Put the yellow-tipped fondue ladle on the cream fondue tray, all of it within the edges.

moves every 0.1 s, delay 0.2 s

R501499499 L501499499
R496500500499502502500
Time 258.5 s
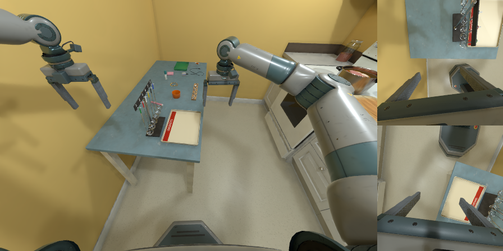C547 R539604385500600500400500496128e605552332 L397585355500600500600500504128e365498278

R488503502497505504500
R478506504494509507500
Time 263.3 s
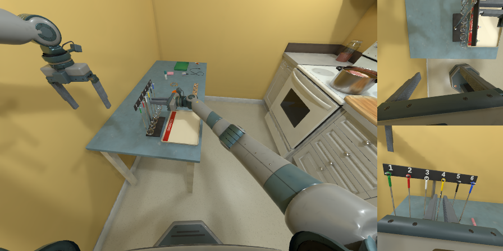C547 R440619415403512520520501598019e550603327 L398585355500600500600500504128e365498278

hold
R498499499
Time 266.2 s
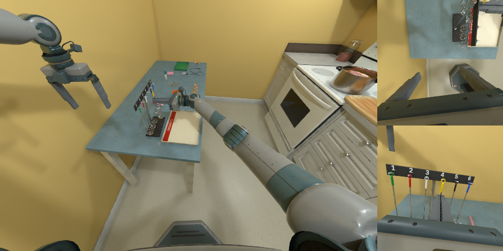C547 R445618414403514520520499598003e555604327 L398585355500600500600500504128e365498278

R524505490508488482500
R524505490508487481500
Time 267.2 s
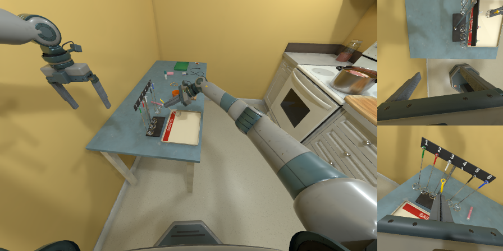C547 R464624407417556498481475595003e565585335 L398585355500600500600500504128e365498278

R520515489509488481500
R520516490508488481500
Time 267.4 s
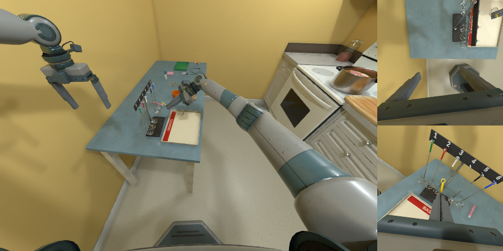C547 R467626406422563496474474593003e565582337 L398585355500600500600500504128e365498278

R519516491508487481500
R518517491508487482500
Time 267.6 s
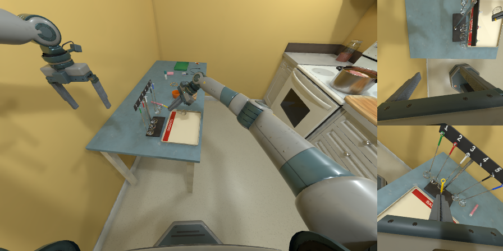C547 R471629404432573494462472588003e565579337 L398585355500600500600500504128e365498278

R517518491509488482500
R516520492509488481500
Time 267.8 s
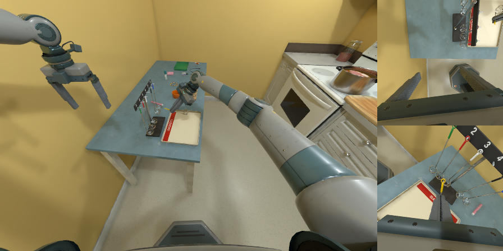C547 R474632403441580493453472584003e564577338 L398585355500600500600500504128e365498278

R516520492509488481500
R515521493508488481500
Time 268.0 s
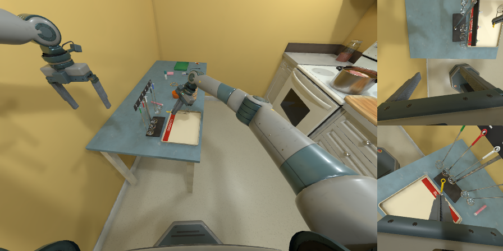C547 R477635402450586493444474579003e563575338 L398585355500600500600500504128e365498278

R514522494508488481500
R512524495509488482500
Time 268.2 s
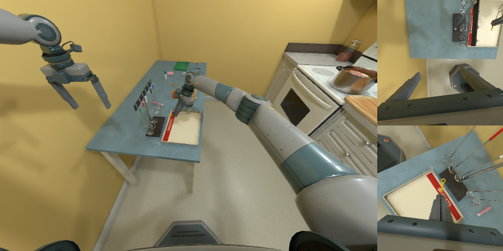C547 R479639401460592495436476573003e561574339 L398585355500600500600500504128e365498278

R512524496509488482500
R511525496509488482500
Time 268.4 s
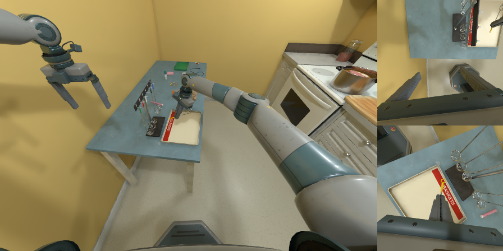C547 R481643400471596497429480567003e559573339 L398585355500600500600500504128e365498278

R510524497508488482500
R508523499508489484500
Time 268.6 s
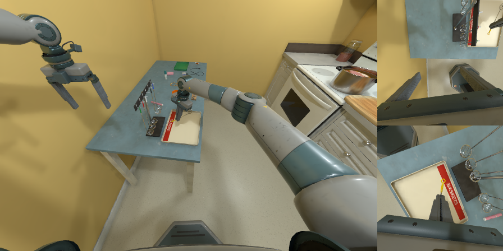C547 R483647399481598501422484561003e557572339 L398585355500600500600500504128e365498278

R506520499507491486500
R505516500505493489500
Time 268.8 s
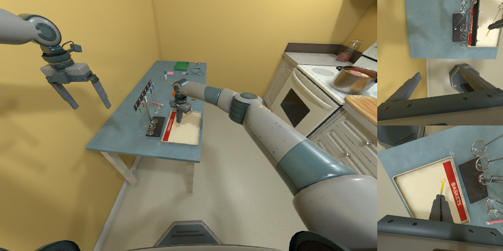C547 R485652399491599504417490555003e553573338 L398585355500600500600500504128e365498278

R503511499504495492500
R503506499
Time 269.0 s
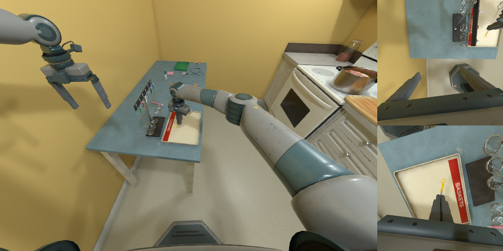C547 R486655399499600508413495549003e550573338 L398585355500600500600500504128e365498278

hold
hold
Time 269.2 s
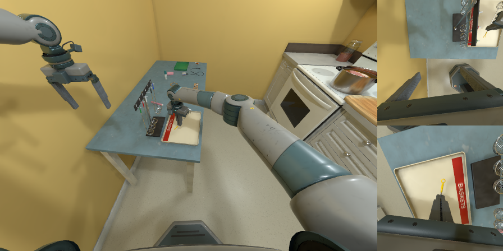C547 R486658399504599511411499546003e547574337 L398585355500600500600500504128e365498278

R501499499
hold
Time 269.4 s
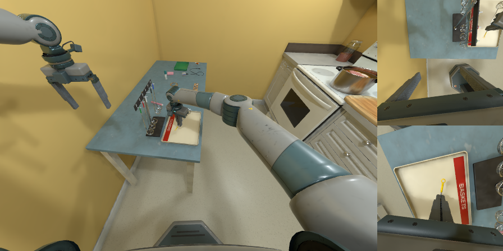C547 R486659399506599512411500546003e547574337 L398585355500600500600500504128e365498278

hold
R501506499
R501513499
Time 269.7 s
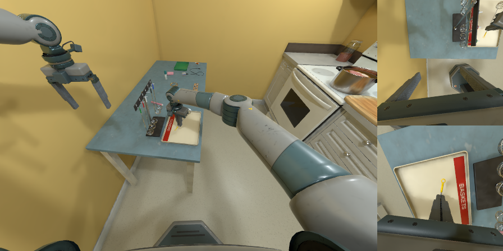C547 R486659399506599512411500546003e547574337 L398585355500600500600500504128e365498278

R501519498
R502521498
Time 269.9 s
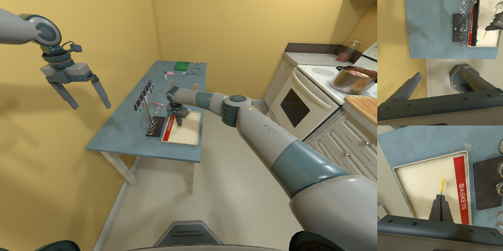C547 R486659399506599512411500546003e547574337 L398585355500600500600500504128e365498278

R502520498500499500500
R501517499
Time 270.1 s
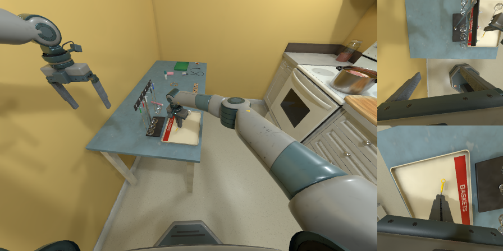C547 R486663399506599512411500546003e545576337 L398585355500600500600500504128e365498278

R501512499
R501509498501500500500
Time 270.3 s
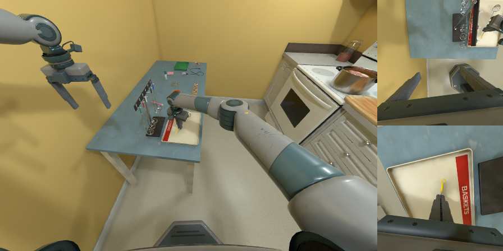C547 R487667399506599511411500545003e545578336 L398585355500600500600500504128e365498278

R501505498
R501503499
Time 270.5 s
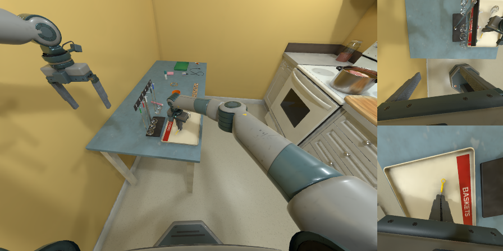C547 R486669399506599511411500545003e543580335 L398585355500600500600500504128e365498278

hold
R501499499
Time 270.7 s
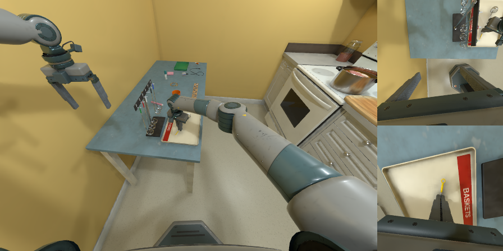C547 R486670399506599512411500545003e543581335 L398585355500600500600500504128e365498278

hold
hold
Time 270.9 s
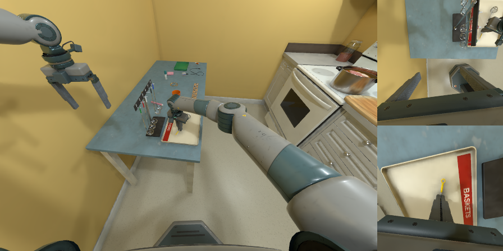C547 R486671399506599512411500545003e543581335 L398585355500600500600500504128e365498278

hold
hold
R501499499
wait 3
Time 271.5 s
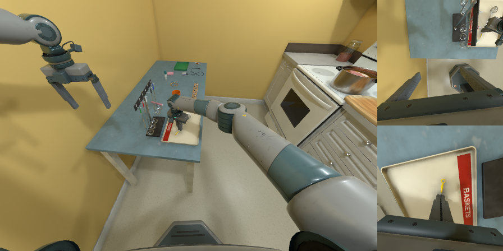C547 R486671400506599512411500545003e543581335 L398585355500600500600500504128e365498278

R501499499500500500513
hold
hold
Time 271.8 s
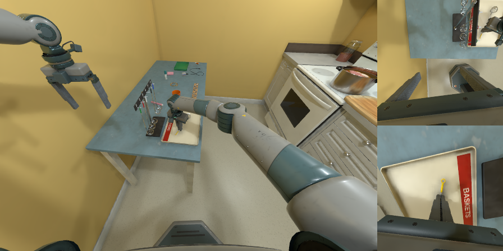C547 R486671400506599512411500545003e543581335 L398585355500600500600500504128e365498278

hold
R501497498
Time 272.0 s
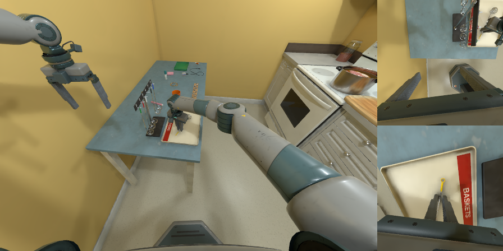C547 R486671400506599512411500545016e543581335 L398585355500600500600500504128e365498278

R501488498
R501478497500500500509
